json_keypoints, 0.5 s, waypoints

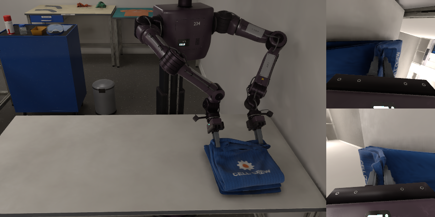R 523 -2 910, 74 -16 -66, -64 15 -76, 13. L 570 208 910, 74 -16 -66, 64 -14 76, 11. Base. Camera 1480 -631 1753, -81 30 -50, 34 94 1
{"right": {"points": [434.7, 17.7, 988.5, 533.7, -4.2, 922.3, 512.7, 0.7, 897.5]}, "left": {"points": [481.5, 227.6, 989.1, 579.8, 205.6, 922.2, 560.0, 210.1, 898.8]}, "base": [0.0, 0.0, 0.000]}

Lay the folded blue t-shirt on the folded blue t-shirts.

{"right": {"points": [414.8, 22.3, 963.3, 513.0, 0.4, 896.5, 495.5, 4.4, 875.3]}, "left": {"points": [461.5, 231.9, 962.6, 559.4, 209.6, 895.5, 542.7, 213.3, 875.2]}, "base": [0.1, -0.1, 0.000]}
